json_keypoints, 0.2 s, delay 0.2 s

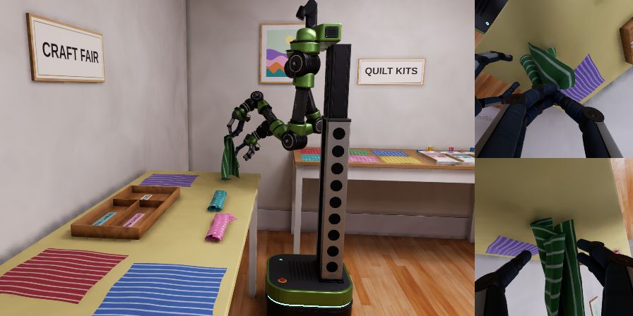R 401 -51 926, 47 53 -71, -75 66 0, 70, tips 0 -44 145, 12 43 147, -12 43 147. L 445 28 1065, 37 1 -93, 72 62 30, 0, tips 0 4 145, 12 -6 147, -12 -5 146. Base. Camera 250 2167 1326, 8 -98 -18, -100 -8 1
{"right": {"points": [345.0, -114.0, 1011.4, 434.6, -80.2, 926.4, 367.6, -20.8, 926.5], "thumb": [0.0, -43.9, 145.5], "index": [11.5, 42.9, 146.5], "middle": [-11.5, 42.8, 146.7]}, "left": {"points": [400.4, 27.7, 1176.2, 452.5, 34.6, 1067.9, 438.0, 22.1, 1061.9], "thumb": [0.0, 4.2, 145.1], "index": [11.5, -5.6, 146.7], "middle": [-11.5, -5.4, 146.4]}, "base": [0.0, 0.0, 0.000]}

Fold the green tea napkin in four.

{"right": {"points": [346.7, -111.5, 1009.9, 433.0, -74.7, 924.9, 372.6, -21.3, 925.0], "thumb": [0.0, -38.9, 145.5], "index": [11.5, 37.9, 146.5], "middle": [-11.5, 37.8, 146.7]}, "left": {"points": [400.2, 27.8, 1176.4, 452.6, 34.9, 1068.2, 437.8, 22.1, 1062.1], "thumb": [0.0, -11.8, 136.5], "index": [11.5, 8.0, 140.3], "middle": [-11.5, 6.5, 140.7]}, "base": [0.0, -0.1, 0.000]}
